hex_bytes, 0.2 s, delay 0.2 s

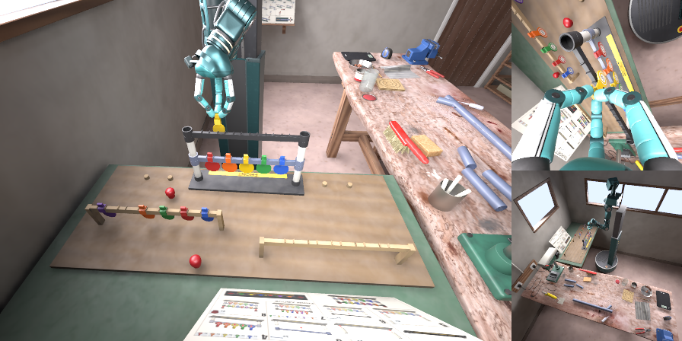R -105 336 567, -2 96 -28, 88 15 44, 6, tips 0 -15 152, 4 2 147, -13 7 152. Base. Camera 612, 0 71 71, 100 -1 0

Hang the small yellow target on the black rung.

7F7811816800800800FFF800800800800800800800800800800800800
